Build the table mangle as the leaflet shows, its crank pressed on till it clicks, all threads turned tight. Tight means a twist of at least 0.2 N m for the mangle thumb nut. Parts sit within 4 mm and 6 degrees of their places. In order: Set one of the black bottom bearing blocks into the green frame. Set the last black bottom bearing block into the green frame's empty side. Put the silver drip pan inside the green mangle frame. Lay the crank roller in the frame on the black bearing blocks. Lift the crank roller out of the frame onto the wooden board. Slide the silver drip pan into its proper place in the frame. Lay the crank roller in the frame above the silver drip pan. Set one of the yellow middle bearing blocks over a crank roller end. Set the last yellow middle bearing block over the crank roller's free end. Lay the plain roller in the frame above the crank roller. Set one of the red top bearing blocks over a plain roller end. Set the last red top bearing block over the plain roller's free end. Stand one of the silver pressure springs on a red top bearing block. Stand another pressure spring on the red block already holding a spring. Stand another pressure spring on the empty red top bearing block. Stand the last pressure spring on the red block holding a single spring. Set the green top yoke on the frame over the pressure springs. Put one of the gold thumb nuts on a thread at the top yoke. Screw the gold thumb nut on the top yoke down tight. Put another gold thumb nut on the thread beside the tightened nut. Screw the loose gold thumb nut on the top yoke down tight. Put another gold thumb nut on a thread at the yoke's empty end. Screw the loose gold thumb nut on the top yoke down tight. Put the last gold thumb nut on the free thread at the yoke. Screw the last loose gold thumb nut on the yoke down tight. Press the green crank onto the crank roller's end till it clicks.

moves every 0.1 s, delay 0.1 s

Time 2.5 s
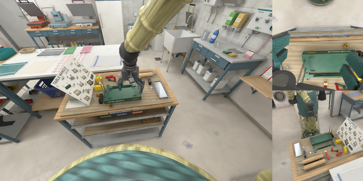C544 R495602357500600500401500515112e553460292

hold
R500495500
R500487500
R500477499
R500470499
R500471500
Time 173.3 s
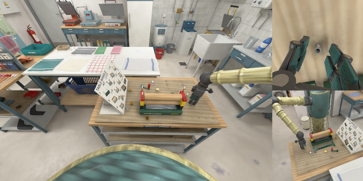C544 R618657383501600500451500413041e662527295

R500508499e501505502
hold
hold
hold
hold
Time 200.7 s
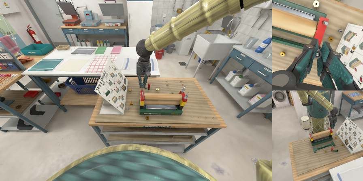C544 R512607376500600500400500499011e591480314

R500506500
R500506500e501504504
R500505500
R500504499
R500502499
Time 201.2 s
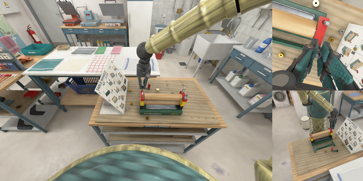C544 R512610376499600500400499499011e591482316

hold
hold
R500507500
R500513500
R499515500
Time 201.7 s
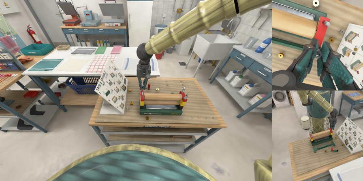C544 R512611376499600500400499499011e590482316

R499513500
R500510499
R500508499
R500505500
hold
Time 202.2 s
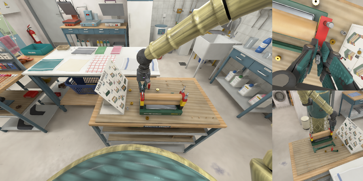C544 R512618376499600500400499499011e588484319

hold
R500500500499500500539
hold
hold
hold
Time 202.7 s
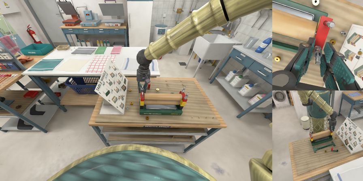C544 R512619376499600499400499499034e588485320

hold
hold
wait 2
R500488499e505498495
R499475499500498499500e509494490
R497463498500492499500
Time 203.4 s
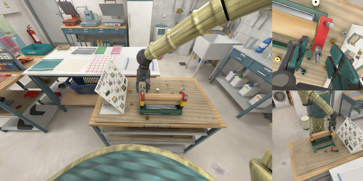C544 R512617376500600499400500499050e589484319

R492458497499485498500
R485471495499475496500
R479489493498467495500e493507510
R476502492497464494500e490513518
R476506492496463494500e487514519
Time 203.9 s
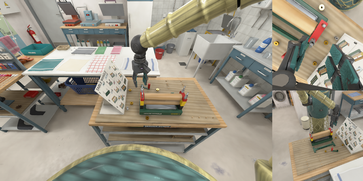C544 R506601374505600499407504464050e590482316

R476507491496463495500e484514519
R476506490496464495500e484514518
R477506491495464495500e484514518
R478508492494464495500e482516518
R478513492493464495500e480518519
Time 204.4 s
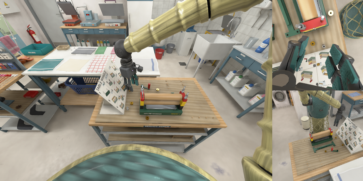C544 R494605368517599499452507413050e582490326

R479519492494466495500e478519519
R485530494496477496500e481520519
R492541497498488498500e484522518
R497546499499495500500e487522517
R500547500e489522516
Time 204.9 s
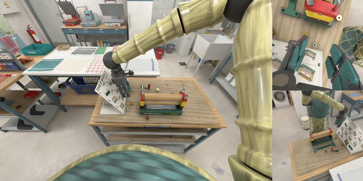C544 R485618365525597500500500400050e571500336

R500545500e489522515
R500543500e489522514
R500535500e491518511
R500526499e493513508
R500513500e496507504
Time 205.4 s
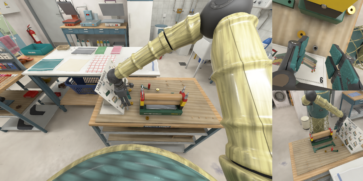C544 R485641364525597500501499400050e565512343

hold
hold
hold
R500500499
hold
hold
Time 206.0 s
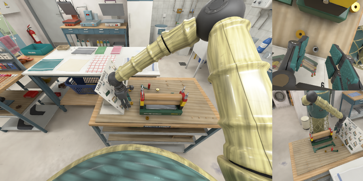C544 R485645364524597500501500400050e564513344

hold
R501509500500500500484
R502518500
R503525501e496515507
R504527501e496517508
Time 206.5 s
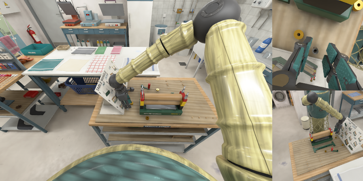C544 R486650364524597500501500400034e563515345

R504524500e496514507
R503517500e497510505
R502509499
R501503499
hold
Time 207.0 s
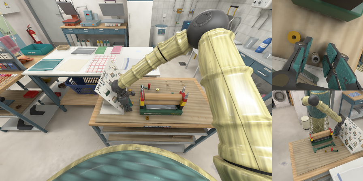C544 R487659364524597500501500400034e561522348

hold
R499500500500500500475
hold
R500500500
hold
hold
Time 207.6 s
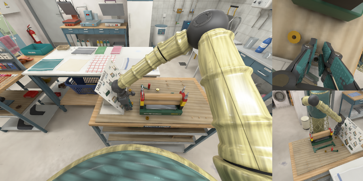C544 R487659365524597500501500400015e561522349

hold
R498489500500500500504
R496477500
R494464500e506482491
R493455500e508478488
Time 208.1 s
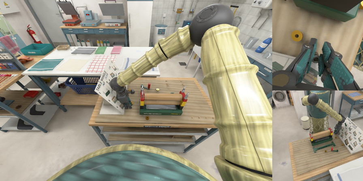C544 R486653365524597500501500400015e562519347

R491449500e507474486
R492448499e507474485
R499448499e513474484
R509450498e520475482
R522454496e529476480
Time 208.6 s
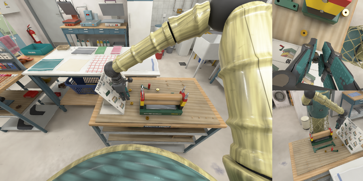C544 R484626364524597501501500400015e567505339

R532460494e536478478
R538464494e540480477
R540466494e541482476
R539467494e539484475
R535471494e535487476
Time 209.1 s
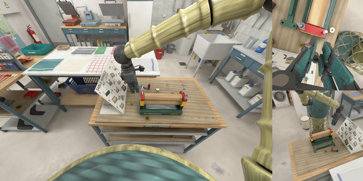C544 R502605362524597500501500400015e587493328

R526484496e524494484
R516497498500500499500e513499493
R507503500
hold
hold
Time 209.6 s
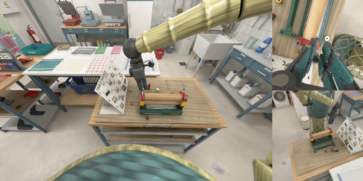C544 R512599361525597500501500400015e599490320

hold
R501500500
R503501500
R505502499
R505502499
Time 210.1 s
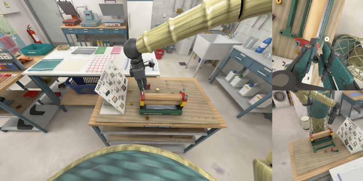C544 R513599361525597500501500400015e599490320

R505502500
R503503500
R502504500
R501505500
R500506500
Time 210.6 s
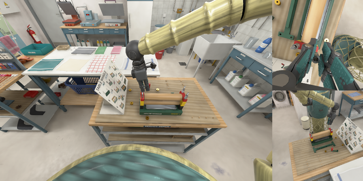C544 R515601361525597500501500400015e601490320

R500506500
R500506500
R500505500
R500505500
R500505500
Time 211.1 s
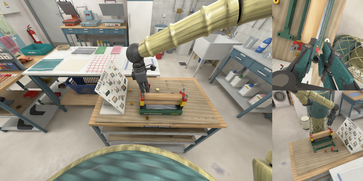C544 R515604361525597500501500400015e600491321

R499506500e502504504
R499506499
R500506500
R500505500
R499505500
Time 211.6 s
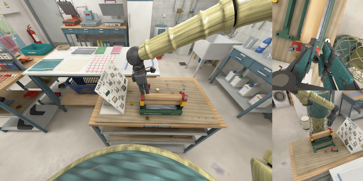C544 R515608361525597500501500400015e600493323

R499505500
hold
hold
R500499499
hold
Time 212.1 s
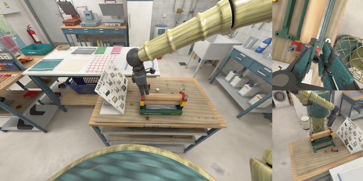C544 R515609361525597500501500400015e599493324

R500503500
R500509500
R500513500
R500513500
R500511500e501507505
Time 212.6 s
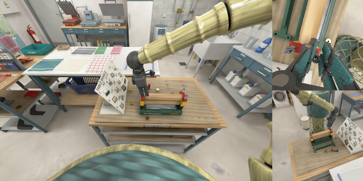C544 R515613361525597500501500400015e598494325

R500510500501500501500
R500508500
hold
hold
hold
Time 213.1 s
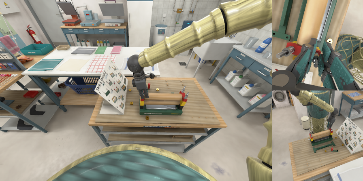C544 R515617361524597501501501400015e598497327

hold
R500500500500500500535
hold
hold
hold
hold
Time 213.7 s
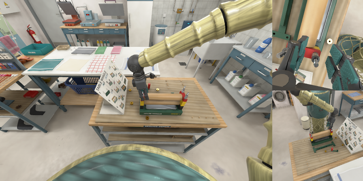C544 R515617361524597501501501400050e598497327

hold
R499489500500500500506
R501476501
R508466504500500501500e517490484
R517464510500500502500e527494482
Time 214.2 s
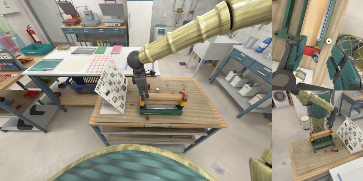C544 R516610361524597501501501400056e599494324

R529481519500500504500e534504486
R538501526500500505500e537514491
R542515528499500504500e537521496
R542520528499500504500e535524497
R542521528500500504500e533524496
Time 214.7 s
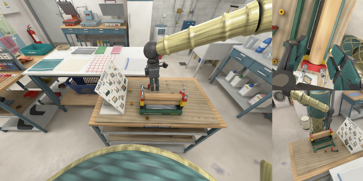C544 R533607373516599500501500400056e617498318

R542520527501500504500e531524495
R541520527501500504500e530524495
R541521527500500504500e528525496
R541520528500500504500e525524496
R541521527501500504500e523524496
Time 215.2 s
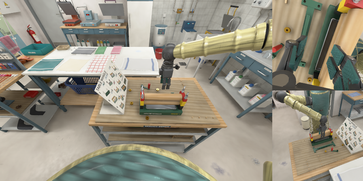C544 R555618389508600499501499400056e634512317

R538524525501500504500e520525497
R534528522501500504500e516526500
R525534517e511525504
R516537512501500502500
R508533505
